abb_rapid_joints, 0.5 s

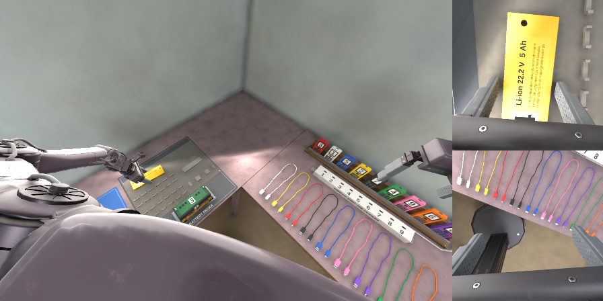R joints -19 129 25 116 -73 33 137, 418 -323 1256, 0 0 -100, 0 -100 0, 110. L joints 27 74 -80 64 -26 16 50, 346 555 818, 21 -14 -97, -56 -83 0, 70. Torso joints 908. Base. Head 20 54. Camera 123 27 1609, 54 20 -81, 34 -94 0
T_ROB_R: MoveAbsJ [-19.0,129.5,25.2,116.2,-72.5,33.1,136.8], vmax, fine, tool0;
T_ROB_R: g_MoveTo 110.0;
T_ROB_L: MoveAbsJ [27.2,73.7,-79.8,64.4,-25.6,15.7,50.4], vmax, fine, tool0;
T_ROB_L: g_MoveTo 69.9;
Set_torso [907.8];
Set_base [0.0,0.0,0.0];
Set_head [20.1,54.4];

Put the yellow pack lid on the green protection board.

T_ROB_L: MoveAbsJ [27.2,73.7,-79.8,64.3,-25.7,15.8,50.3], vmax, fine, tool0;
T_ROB_L: g_MoveTo 62.9;
Set_base [0.1,0.0,0.0];
